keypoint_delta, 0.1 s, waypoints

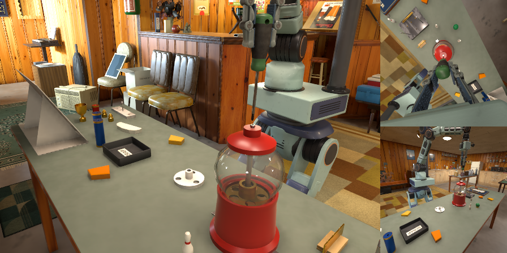R 128 30 548, 0 100 0, -96 0 -29, 30. Base. Camera 486, 0 36 93, 100 0 0

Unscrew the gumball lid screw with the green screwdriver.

R500500502470500477530500521 B500500500
